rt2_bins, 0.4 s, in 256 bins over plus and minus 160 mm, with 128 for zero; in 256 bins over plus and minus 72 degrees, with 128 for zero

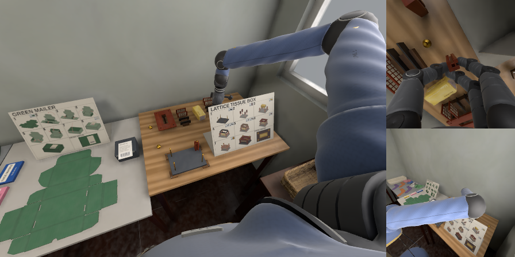R 779 -425 919, 0 0 -100, -78 62 0, 2, tips 0 -15 174, 15 22 179, -15 -2 173. Base. Head -19 48. Camera 132 -35 1587, 63 -22 -75, -33 -94 0

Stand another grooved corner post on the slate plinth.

0 118 189 161 128 129 131 255 128 130 127 128 126 126 128 127 128 128 128 128 128 128
